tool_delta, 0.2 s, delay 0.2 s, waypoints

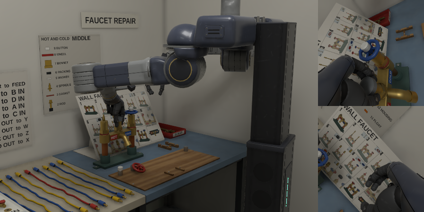R -15 288 1709, 0 100 0, -88 0 47, 30, tips 15 24 124, 24 69 125, 7 69 125, -10 40 66, -22 39 60. L -173 392 1542, 0 100 0, -20 0 -98, 21, tips 15 -29 124, 24 -65 125, 6 -65 125, -10 -42 56, -22 -42 51. Base. Camera 1380, 0 20 98, 100 0 0

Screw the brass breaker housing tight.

R500500500500500500501t500500500i500499500m500500500r500500500l501500499 L500499499500500498485t501483495i499509497m500507497r500500500l500500500 B500500500
